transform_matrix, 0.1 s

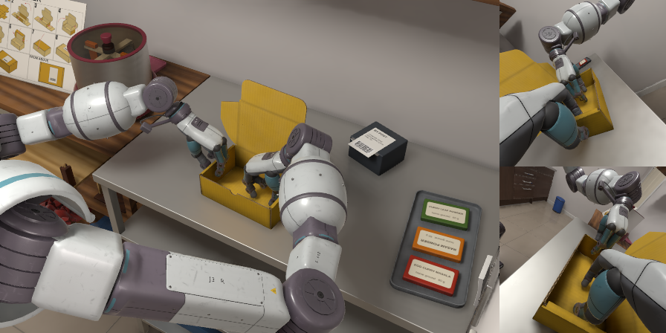R 706 -146 23, 0 1 -100, -4 100 1, 23, tips 21 28 153, 22 88 155, 9 55 93. L 687 8 47, 6 -15 -99, -27 95 -16, 0, tips 21 -48 152, 25 -70 153, 9 -57 79. Base. Camera -144 -809 1085, 58 48 -66, 63 -78 -2
right matrix: -0.999 -0.045 0.005 0.706 -0.045 0.999 0.011 -0.146 -0.005 0.011 -1.000 0.023; gripper: 0.023; thumb: 0.021 0.028 0.153; index: 0.022 0.088 0.155; middle: 0.009 0.055 0.093
left matrix: -0.960 -0.275 0.056 0.687 -0.280 0.948 -0.152 0.008 -0.012 -0.162 -0.987 0.047; gripper: 0.000; thumb: 0.021 -0.048 0.152; index: 0.025 -0.070 0.153; middle: 0.009 -0.057 0.079
base: 0.000 0.000 0.000

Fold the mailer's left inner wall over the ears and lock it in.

right matrix: -0.999 -0.047 -0.007 0.705 -0.048 0.998 0.030 -0.148 0.006 0.030 -1.000 0.003; gripper: 0.034; thumb: 0.022 0.018 0.154; index: 0.022 0.089 0.155
left matrix: -0.957 -0.283 0.061 0.690 -0.289 0.937 -0.197 0.007 -0.002 -0.206 -0.979 0.025; thumb: 0.025 -0.073 0.141; index: 0.028 -0.050 0.144; middle: 0.009 -0.055 0.079
